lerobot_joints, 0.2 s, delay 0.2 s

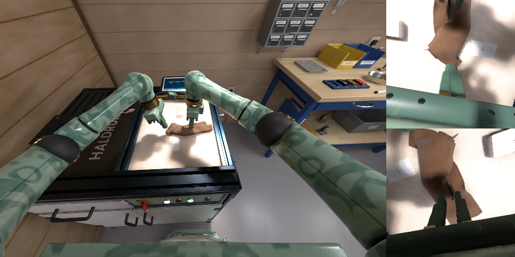R joints 75 -1 -67 56 100 -114 -1, 559 9 944, 0 7 -100, 100 -3 0, 17. L joints 64 26 -53 83 108 -117 -7, 537 130 955, 0 -26 -97, -100 2 0, 0. Torso joints 354. Base. Head 0 49. Camera 139 0 1388, 66 0 -75, 0 -100 0
{"right_j1.pos": 75.5, "right_j2.pos": -0.6, "right_j3.pos": -66.5, "right_j4.pos": 55.6, "right_j5.pos": 99.6, "right_j6.pos": -113.8, "right_j7.pos": -0.6, "right_grip.pos": 16, "left_j1.pos": 64.1, "left_j2.pos": 25.8, "left_j3.pos": -52.7, "left_j4.pos": 82.9, "left_j5.pos": 108.0, "left_j6.pos": -117.3, "left_j7.pos": -7.0, "left_grip.pos": 0, "t1.pos": 354.2, "forward.pos": 0.0, "left.pos": 0.0, "turn_left.pos": 0.0, "pan.pos": 0.0, "tilt.pos": 48.7}

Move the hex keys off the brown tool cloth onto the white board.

{"right_j1.pos": 75.0, "right_j2.pos": -2.0, "right_j3.pos": -67.0, "right_j4.pos": 53.1, "right_j5.pos": 97.8, "right_j6.pos": -112.3, "right_j7.pos": -2.1, "right_grip.pos": 16, "left_j1.pos": 63.6, "left_j2.pos": 26.3, "left_j3.pos": -52.1, "left_j4.pos": 83.1, "left_j5.pos": 108.3, "left_j6.pos": -116.7, "left_j7.pos": -7.8, "left_grip.pos": 0, "t1.pos": 354.3, "forward.pos": 0.2, "left.pos": -0.1, "turn_left.pos": 0.0, "pan.pos": 0.1, "tilt.pos": 48.7}
